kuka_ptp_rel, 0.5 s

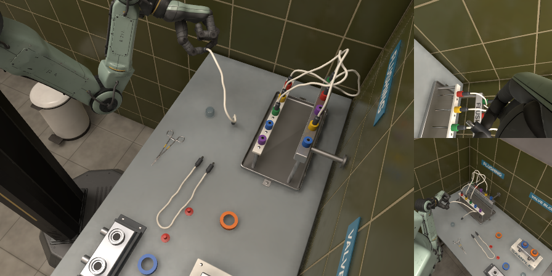R joints -29 21 137 -33 -105 -37, 570 113 1158, 38 -54 -75, 87 48 10, 1, tips 26 41 129, 24 68 130, 8 54 75, -14 51 67. Torso joints 678. Base. Camera 521 -584 1770, 4 55 -83, 100 -7 0

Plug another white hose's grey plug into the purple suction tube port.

GRIP(0.0)
